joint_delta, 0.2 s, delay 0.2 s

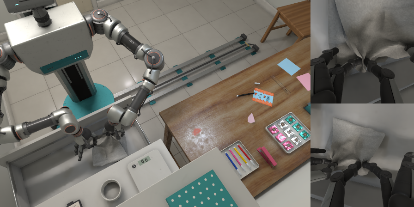R joints 70 32 -93 119 54 -75 168, 542 -65 687, 24 19 -95, 23 -97 -13, 0, tips 0 -10 145, 23 100 132, 0 7 145, -23 99 132. L joints 82 27 -108 87 -84 56 -43, 515 47 652, -5 -28 -96, -16 -94 29, 1, tips 0 11 145, 23 -64 146, 0 -7 144, -23 -64 147. Torso joints 528. Base. Camera 1050 36 1857, -42 25 -87, 50 87 1

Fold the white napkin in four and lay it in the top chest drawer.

R517497516495528489488500t500503499i500503498m500494497r500500501 L512501511493516518489499t500496499i500500500m500506497r500500500 B500500500
